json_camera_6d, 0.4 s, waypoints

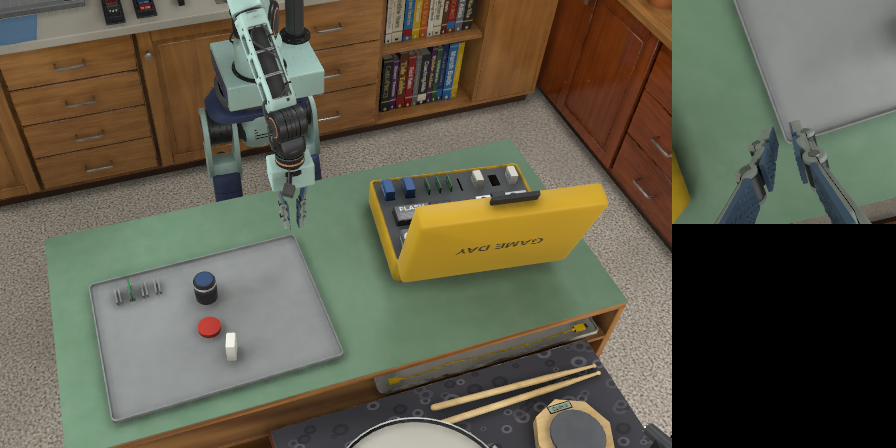R -99 -11 1750, 0 70 71, -96 19 -19, 18. Base. Camera 2294, 2 -67 -74
{"arm": {"position": [-0.099, -0.011, 1.750], "rotation": [0.267, 0.687, -0.675, -0.964, 0.190, -0.187], "gripper": 0.018}, "base": [0.000, 0.000, 0.000]}

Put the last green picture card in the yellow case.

{"arm": {"position": [-0.237, 0.028, 1.721], "rotation": [0.290, 0.674, -0.680, -0.957, 0.202, -0.207], "gripper": 0.018}, "base": [0.000, 0.000, 0.000]}
